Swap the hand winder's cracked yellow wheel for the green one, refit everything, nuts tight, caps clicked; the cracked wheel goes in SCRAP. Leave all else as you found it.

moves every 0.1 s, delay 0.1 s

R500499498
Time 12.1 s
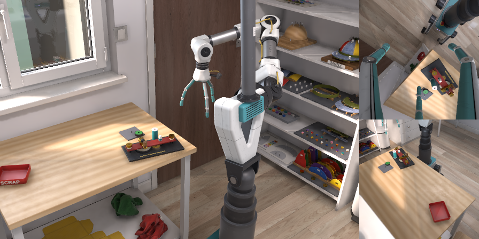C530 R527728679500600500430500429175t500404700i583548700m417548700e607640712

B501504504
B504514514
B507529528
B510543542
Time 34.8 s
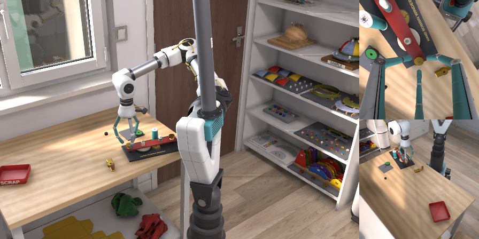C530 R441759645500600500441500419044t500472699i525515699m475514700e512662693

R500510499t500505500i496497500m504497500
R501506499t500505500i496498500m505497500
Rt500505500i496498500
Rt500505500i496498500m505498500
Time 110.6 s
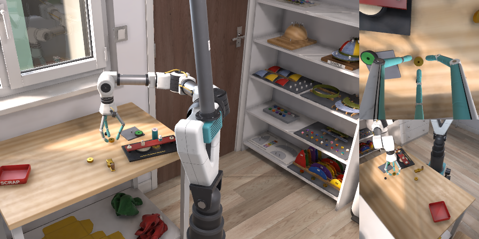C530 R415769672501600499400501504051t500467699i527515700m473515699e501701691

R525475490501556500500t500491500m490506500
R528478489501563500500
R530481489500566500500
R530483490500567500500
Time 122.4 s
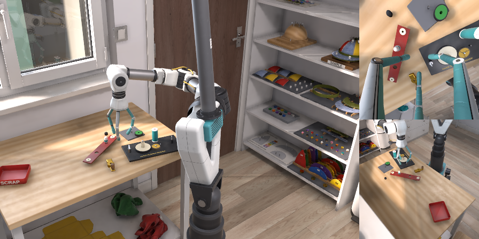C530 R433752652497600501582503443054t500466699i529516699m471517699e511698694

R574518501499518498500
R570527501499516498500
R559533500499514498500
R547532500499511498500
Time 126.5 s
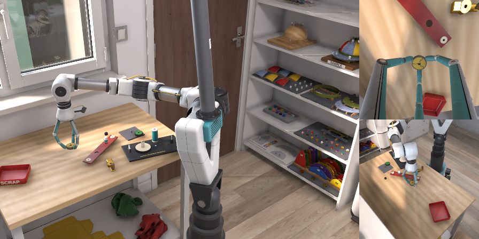C530 R372759637502600499483500401038t500475699i522513700m478514699e459696659

R496501501501501502500
hold
hold
R501499499 B500501500
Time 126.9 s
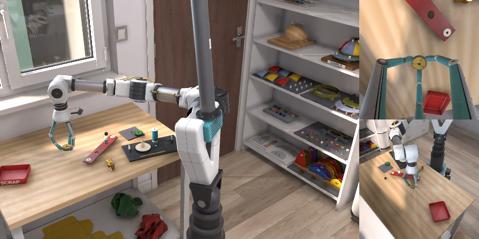C530 R369760638500600500481500402038t500475699i522513700m478514699e457696655

B503507500
B509516500
B515528500
B520539500
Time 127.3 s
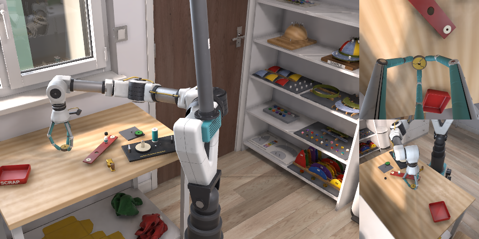C530 R366760636500600500481500402038t500475699i522513700m478514699e454696653

Ri490495497 B525548500
B529553500
B531556500
B531557501
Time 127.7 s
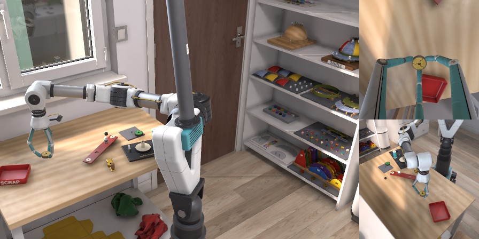C530 R347760620500600500481500402038t500475699i522513700m477514700e436696639

B530555501
B528551500
B525545500
B520537500
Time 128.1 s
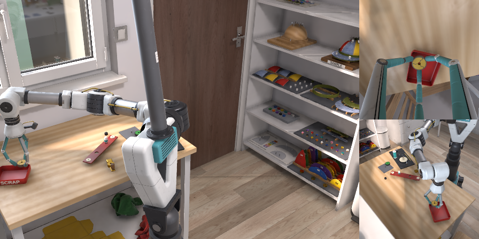C530 R325760604500600501481501402038t500475699i522513700m477514700e415696624

B515527501
B509516501
hold
hold
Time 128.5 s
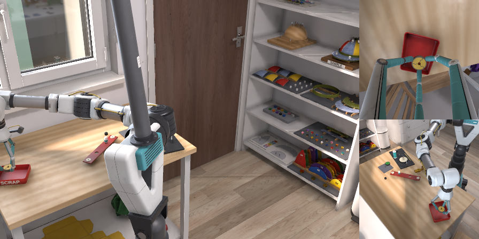C530 R316760597500600501481501402038t500475699i522513700m477514700e404696616

hold
hold
hold
hold
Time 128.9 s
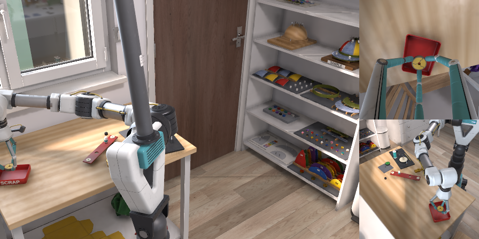C530 R317760599500600500481500402038t500475699i522513700m477514700e404696617

hold
hold
hold
hold
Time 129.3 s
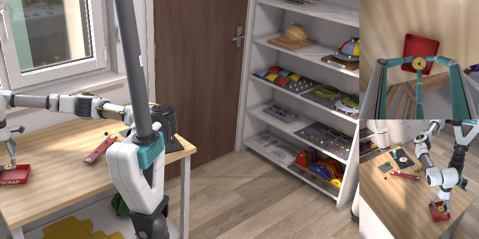C530 R316760598500600500481500402038t500475699i522513700m477514700e404696616

R504504501
R507511503
R507517504
R504520502t500506498i491494497m509495497
R501519499
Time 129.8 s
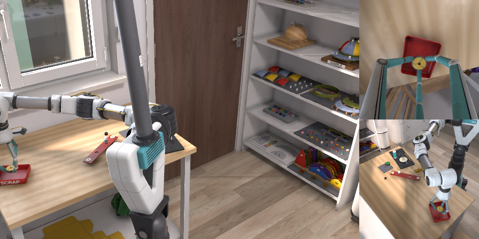C530 R318764599500600500481500402038t500475699i522513700m477514700e405698618

R501519498
R501514498
R501509499
hold
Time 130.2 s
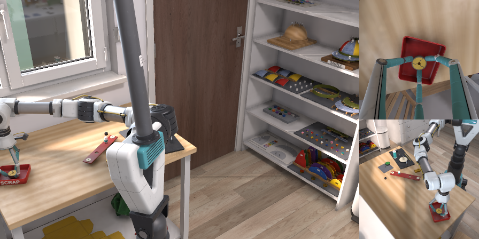C530 R318771599500600500481500402038t500475699i522513699m478514699e406701617

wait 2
Rt500505499i493496498m507496498
Rt500502500i498499500m502499500
Rt500499500i501500500m499500500
Rt500499500i501501500m499501500
R501493499t500498500i501501500m498501500
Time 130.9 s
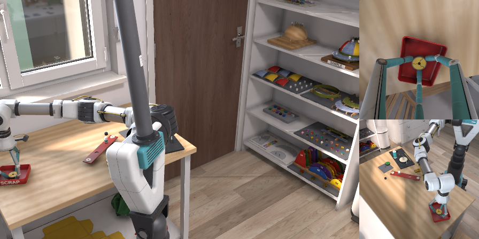C530 R318772599500600500481500402041t500474699i523513700m477514700e406702617

R501485499t500498500i502501500m498501500
R501471499t500495500i504502500m496502500
R501463499i504502500
R501469499m498501500
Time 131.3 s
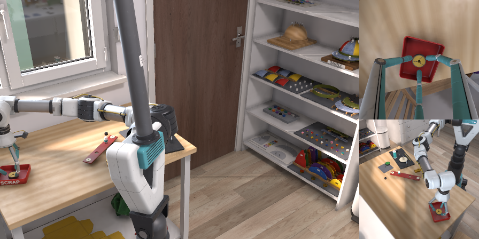C530 R318766599500600500481500402048t500470699i526515700m473516700e406700618

Rt500499500
hold
hold
hold
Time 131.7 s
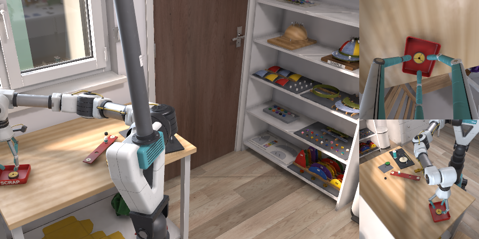C530 R318760599500600500481500402051t500468699i528516700m472517700e406696618

B497495500
B491485500
B484472500
B478462500
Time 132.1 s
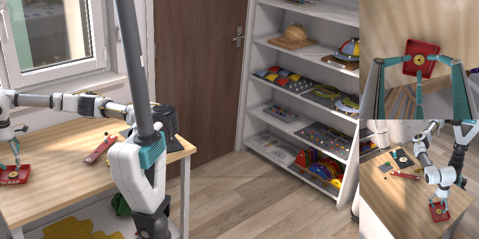C530 R321760600500600501481501402051t500468699i528516700m472517700e408696620

B474453500
B470448500
B468445500
B467445500
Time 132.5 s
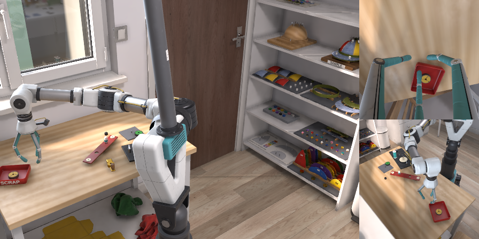C530 R341760615500600500481500402051t500468699i528516700m472517700e426696633

B469446500
B471449499
B474455499
B478463500
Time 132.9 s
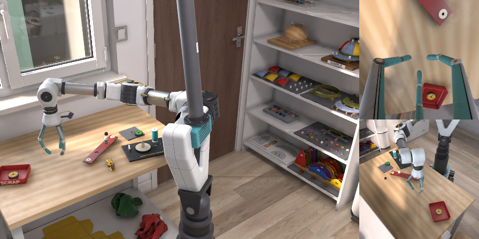C530 R362760631500600500481500402051t500468699i528516700m472517700e447696648

B484473500
R498499495 B490483500
hold
hold
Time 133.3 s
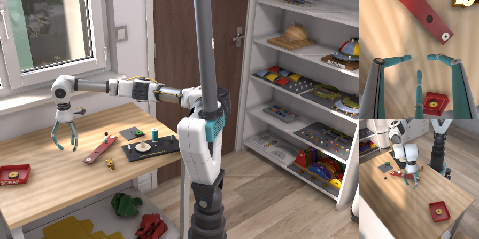C530 R372760638500600500481500402051t500468699i528516700m472517700e458696655

hold
hold
hold
hold
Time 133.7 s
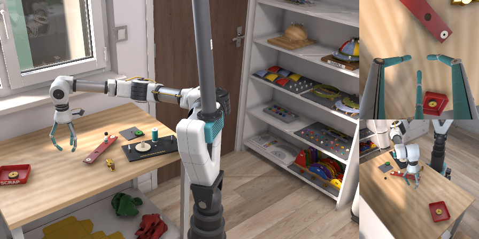C530 R371760636500600501481501402051t500468699i528516700m472517700e458696655

hold
hold
hold
hold
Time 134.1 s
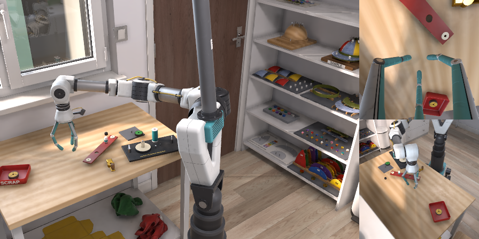C530 R372760637500600500481500402051t500468699i528516700m472517700e459696656

R516491509500498500500t500496500i503502500m497501500
R533484520500495500500t500495500i504503500m496502500
R553481534500492500500i504502500
R564483541500490500500
R570487545500489500500
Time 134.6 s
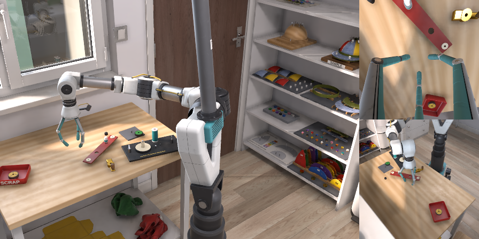C530 R381756643500600501486500401059t500464699i531518700m469518699e467696666

R572489546500489499500
R572492545500489499500
R571496545500489499500
R571503544499489499500
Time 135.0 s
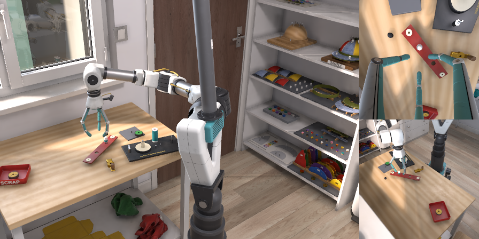C530 R405753659499600501499501400060t500463699i532518700m469518699e490697684

R570511544500490499500
R569520543500490499500
R566526542500490499500
R558529537500491499500
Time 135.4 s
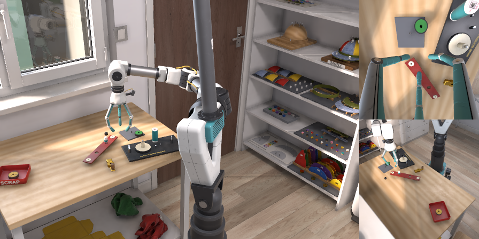C530 R430756675499600500512501401060t500463699i532518700m469518699e517698694

R547528530500492499500
R529520518
hold
hold
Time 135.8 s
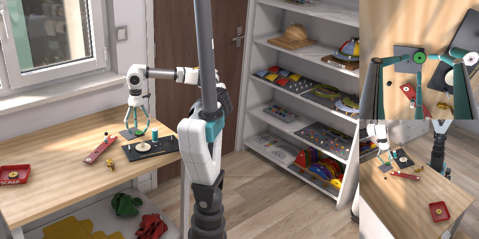C530 R448766686499600500522500402060t500463699i532518700m469518699e536698696

hold
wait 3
R501499499
R501499500
hold
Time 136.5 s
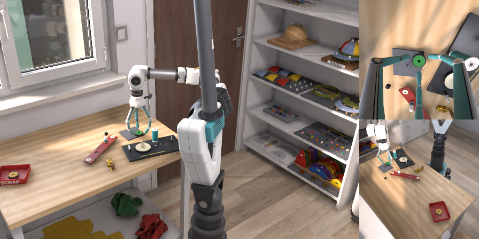C530 R448767687500600500522500402060t500463699i532518700m469518699e537698696

hold
hold
R500502498t500503500i497499500m502498500
R500506498t500505500i495497500m504497500
R500509498
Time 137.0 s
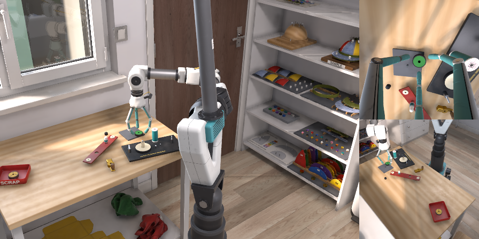C530 R449767687500600500522500402060t500464699i532518700m469518699e537698696

R500508498t500505500i495497500m504498500
R500505498t500505500i495497500m505498500
Rt500505500i495497500m504498500
Rt500505500i495497500m504498500
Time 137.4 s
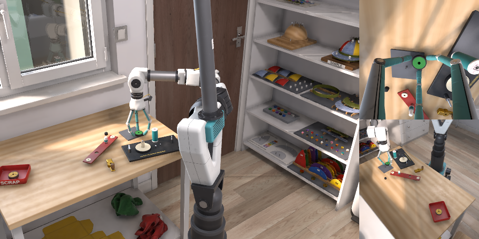C530 R448770687500600500522500402046t500471699i525514700m474515700e537699696

Rt500505500i495497500m504497500
Rt500499500i499500500m501500500
Rt500504499i494496498m506497499
Rt500507498i490494496m509494497
Rt500507498i492495497m508495497
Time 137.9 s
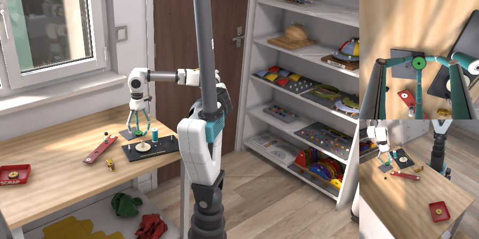C530 R448771687500600500522500402041t500473700i522513700m476514700e537699696

Rt500505499i494497498m506497498
hold
Ri493496498
Rt500506499i492495498m507495498
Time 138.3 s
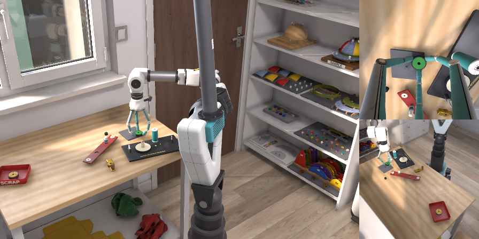C530 R448771687500600500522500402039t500474699i522513699m477514699e537699696

Ri491495498m508495498
Ri492495498m507495498
R501495499t500504499i494496499m506496499
R501490498
R506476491500497500500
R511461482500494500500
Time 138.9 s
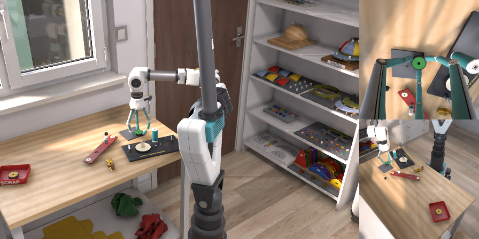C530 R449769687500600500522500402039t500474699i522512700m477513700e537699696

R519447472500490500500
R526441463500488500500
R534451452500484500500
R539470444500481499500t500506499i492496498m507496498
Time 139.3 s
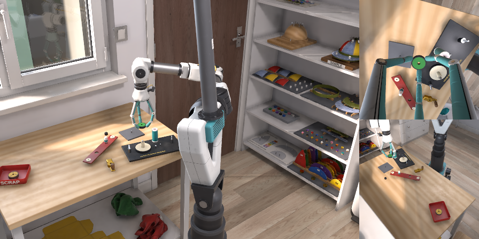C530 R455752677499600500534500406039t500474699i522512700m477513700e540695697

R540501444500481499500t500507498i491495497m508495497
R536526449500482499500
R528544460499486499500e519503498
R520546470499490499500t500505499i492496498m507496498
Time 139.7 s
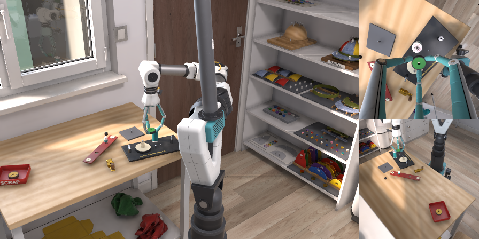C530 R468753659499600501554501416039t500474699i522512700m477513699e546693696

R511532483499495500500t500506499i491495498m508495498
R505516491
hold
Rt500504499i494496498m505496499
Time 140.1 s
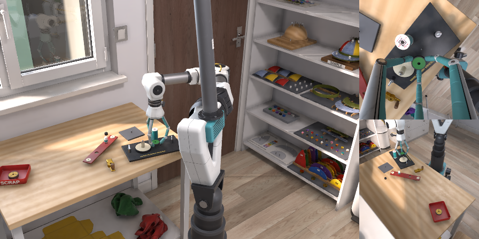C530 R472764653499600500559501419039t500474699i522513700m477513699e549694696

hold
hold
R501501500501500499500t500505499m506497498
R502503501m507497498
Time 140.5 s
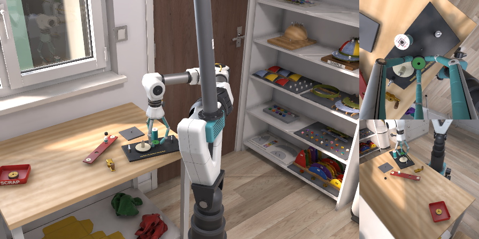C530 R472764653499600500559500419039t500474699i522512700m476513699e549694696

R501505501t500506499i493495498m508496498
R501506500t500507499i491495498m509495498
R501507499t500507498
R500508498t500506499i492495498m507496499
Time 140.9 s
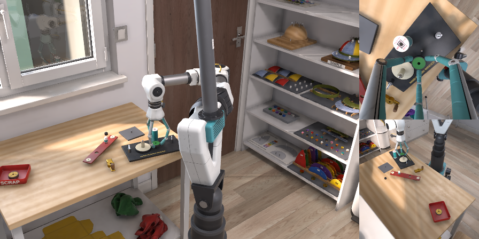C530 R472766654500600501559500419039t500474699i522512700m477513699e549695696

R500509498t500504499i494496498m505496499
R500509498
R500506498m506496498
hold
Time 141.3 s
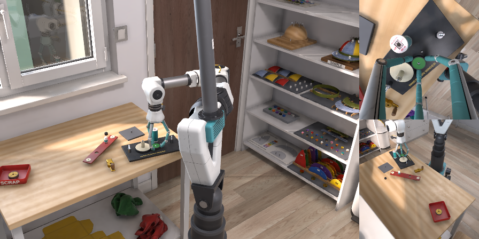C530 R472769653500600501559500419039t500474699i522512700m477513700e549696696

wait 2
Rt500502499i497498499m503498499
R500499499500499499500t500501500i499500500m500500501
Rt500499500i501501500m499500500
Rt500498500i501501500m498501500
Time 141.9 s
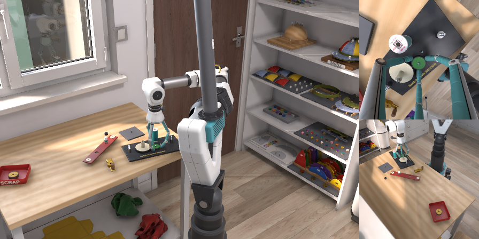C530 R472770653501600501559500419040t500473699i523512700m477513699e549696696

R500496499t500498500i502501500
R501493499t500497500i502501500m497502500
R501489499t500492500i508505500m493504500
R499484498t500487500i512507500m489507500
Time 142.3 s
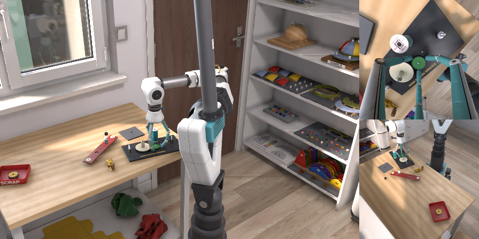C530 R472769653501600501560500420045t500471699i524514700m475514699e549696696

R488475498500498501500t500486500i513508500m488507500
R474467497500495501500
R457462497500490501500
R443462496500486501500
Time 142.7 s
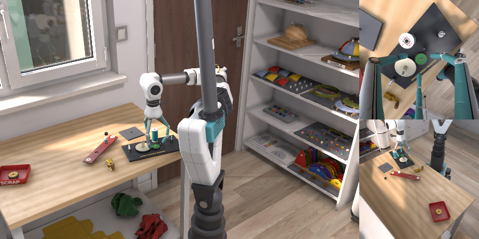C530 R469762653500600501562500421075t500455699i538522700m462522700e545696696

R432472496501483501500
R427484496501482501500e432503491
R424495496501482501500
R423502496501482502500
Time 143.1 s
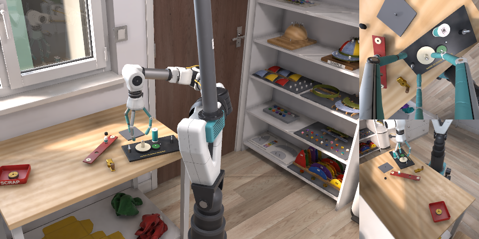C530 R447752653500600500575501434077t500455699i539522700m461522699e522698695

R425511495501482502500
R429520496501483502500
R442530497501485502500
R457533498501489502500
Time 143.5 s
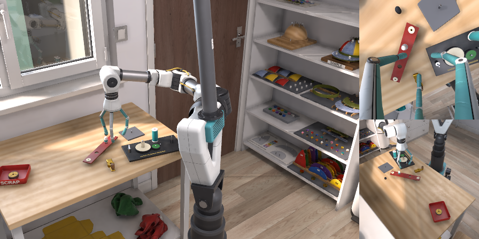C530 R420755652499600500588501452077t500455699i539523700m461522699e500699688

R476526499
R490513499
R498503499500499502500
hold
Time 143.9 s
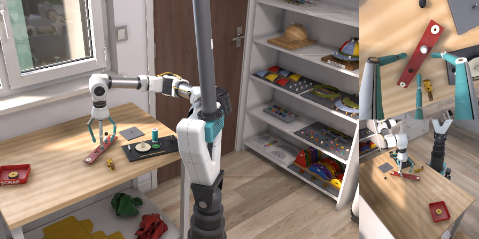C530 R408764652498600501592502461077t500455699i539523700m461522699e492702684

hold
R503506499
R504513498500499501500
R503517498
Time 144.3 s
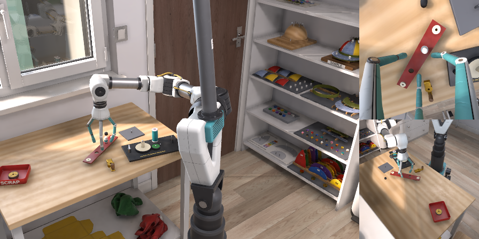C530 R408765651497600501592503461077t500455699i539523700m461522699e493703684

R501514498
R499508499
R498503499
hold
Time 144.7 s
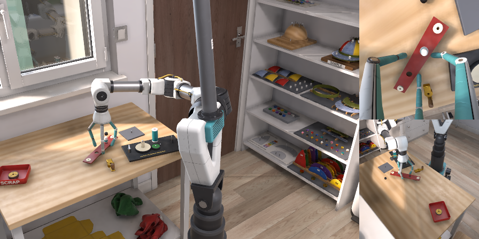C530 R409770651496600500593504462077t500455699i539523700m461522699e494705684

R499499499
hold
hold
hold
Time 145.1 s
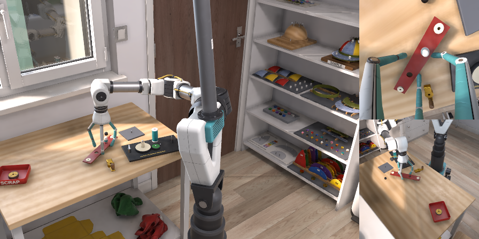C530 R408770652496600500593504462078t500455699i539523700m461522699e493705684

Rt500508501
Rt500507501
Rt500507501
Rt500508501
Rt500508500
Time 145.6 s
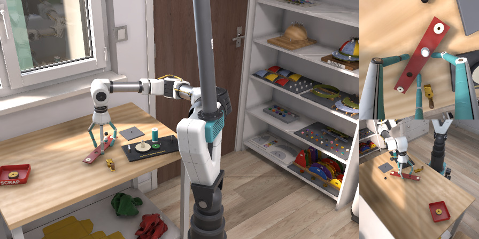C530 R408770652496600500592504462072t500462700i539523700m461522699e493705684

Rt500509500
Rt500510499
Rt500510499
Rt500507499i500498500m500498500
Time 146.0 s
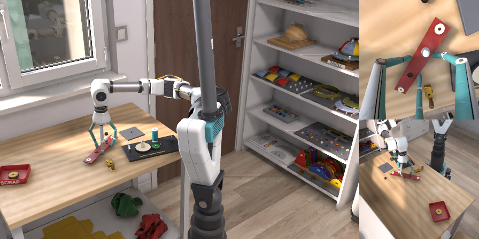C530 R408770652496600500592504462068t500471701i539524700m461524700e493705684

Ri500496499m500496500
hold
Rm501496500
Rt500505499i499496500
hold
R500498499
R500496499
R500493499
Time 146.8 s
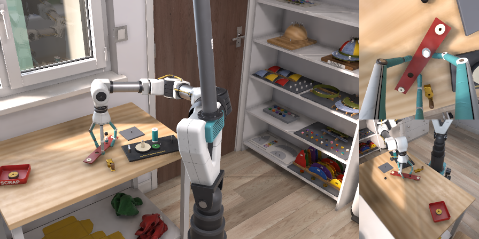C530 R408770652496600500592504462068t500472701i539525699m461525700e493705684

R501489498501500500500
R501485498
R501481498
R500478499
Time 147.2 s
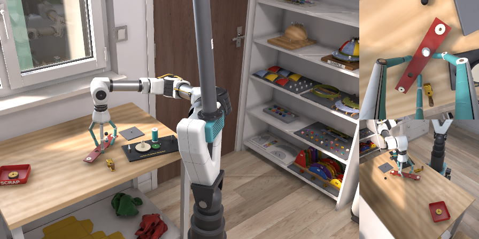C530 R408768652496600501592504462068t500471701i539525699m461525700e493704684

R500476499
R501477499
R500479499
R501486498
